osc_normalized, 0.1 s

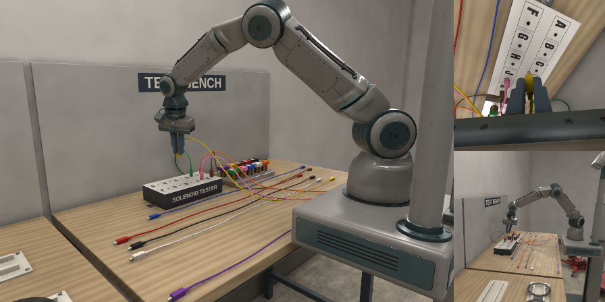R 640 188 177, 19 -17 -97, 89 45 10, 11. Base. Camera -201 786 377, 70 -69 -20, -70 -71 -1

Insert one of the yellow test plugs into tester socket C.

[0.085, -0.070, -0.047, -0.104, -0.031, 0.026, 1.00, 0.000, 0.000, 0.000]
